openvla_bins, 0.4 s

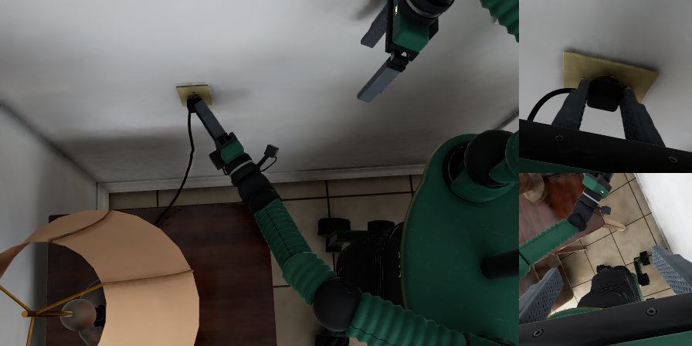R 184 -180 960, -33 43 84, 14 -86 49, 110. L -131 -142 1297, -55 -81 20, -1 24 97, 39. Camera 1406, 1 -24 -97

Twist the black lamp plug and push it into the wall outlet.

128 130 127 128 128 128 255 128 122 129 128 128 128 68
